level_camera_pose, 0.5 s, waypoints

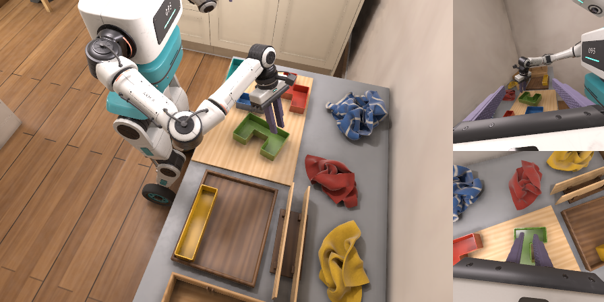R 172 820 595, 27 92 -28, -71 0 -70, 25. L 86 601 988, -1 10 -99, -100 7 1, 128. Base. Camera 935, 0 85 52, 100 0 0
R543705399527592472429500430025 L521650497499510401400507501128 B500500500

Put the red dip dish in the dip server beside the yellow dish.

R552708445541590485465500406025
